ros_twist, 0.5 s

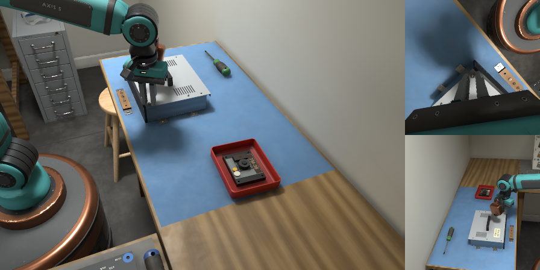R 479 -230 72, 0 0 -100, -75 66 0, 15. Camera 195 -957 633, 40 62 -67, 85 -52 3

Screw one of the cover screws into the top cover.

twist: {linear: {x: 0.000, y: 0.000, z: 0.000}, angular: {x: 0.00, y: 0.00, z: 2.10}}
gripper: {position: 0.015}
